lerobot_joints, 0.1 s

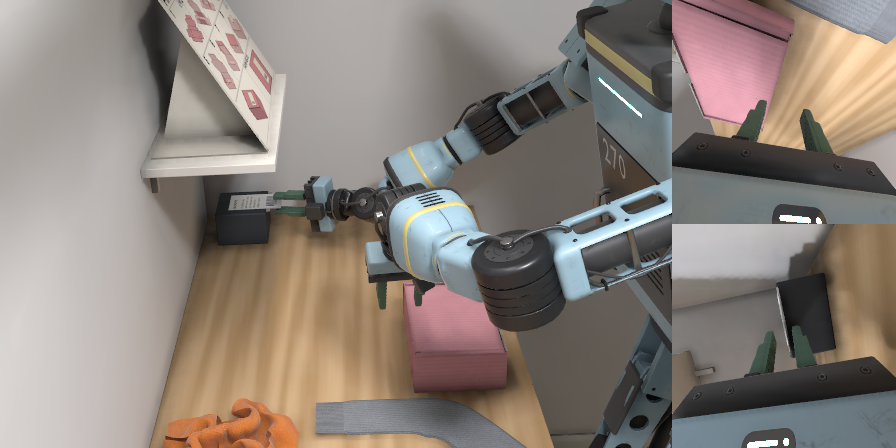R joints 48 48 -63 47 -64 -35 54, 606 -621 860, 89 -45 -10, -11 0 -99, 24. L joints 85 11 -91 88 79 -65 -13, 426 -75 919, 0 -34 -94, 100 0 0, 48. Torso joints 503. Base. Camera 615 1250 1716, -6 -90 -44, -99 9 -5
{"right_j1.pos": 47.7, "right_j2.pos": 47.6, "right_j3.pos": -63.1, "right_j4.pos": 46.9, "right_j5.pos": -64.5, "right_j6.pos": -34.9, "right_j7.pos": 54.4, "right_grip.pos": 22, "left_j1.pos": 84.5, "left_j2.pos": 11.5, "left_j3.pos": -91.5, "left_j4.pos": 88.5, "left_j5.pos": 78.6, "left_j6.pos": -65.3, "left_j7.pos": -13.3, "left_grip.pos": 44, "t1.pos": 503.2, "forward.pos": 0.0, "left.pos": 0.0, "turn_left.pos": 0.0}

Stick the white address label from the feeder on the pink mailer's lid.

{"right_j1.pos": 47.7, "right_j2.pos": 47.6, "right_j3.pos": -63.1, "right_j4.pos": 46.9, "right_j5.pos": -64.5, "right_j6.pos": -34.9, "right_j7.pos": 54.5, "right_grip.pos": 0, "left_j1.pos": 84.5, "left_j2.pos": 11.5, "left_j3.pos": -91.5, "left_j4.pos": 88.5, "left_j5.pos": 78.6, "left_j6.pos": -65.3, "left_j7.pos": -13.3, "left_grip.pos": 18, "t1.pos": 503.2, "forward.pos": 0.0, "left.pos": 0.0, "turn_left.pos": 0.0}
